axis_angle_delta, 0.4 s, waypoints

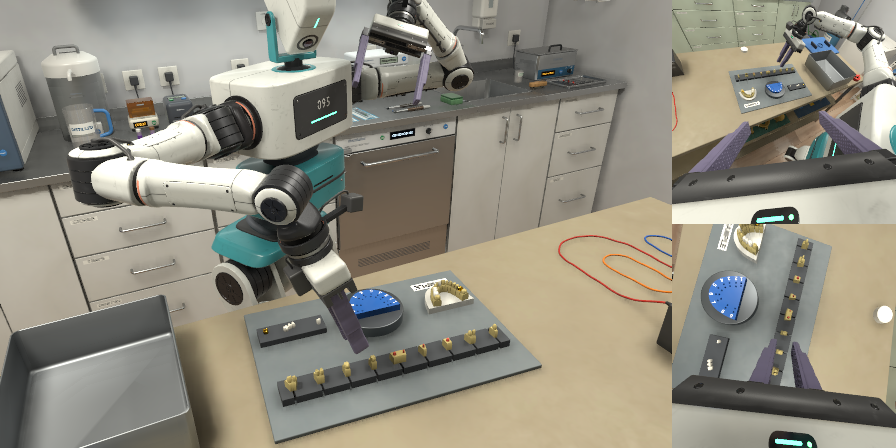R 487 -416 92, 24 23 -95, 84 -54 8, 28. L 280 57 347, 20 -71 -68, -79 -53 31, 128. Camera 812 -907 594, -51 72 -46, 83 56 -4

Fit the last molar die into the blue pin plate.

right position: -0.3 -0.5 -1.6; rotation: 0.56 0.31 -0.77 7.5
left position: 0.0 -0.1 0.0; rotation: 0.07 0.01 -1.00 0.1
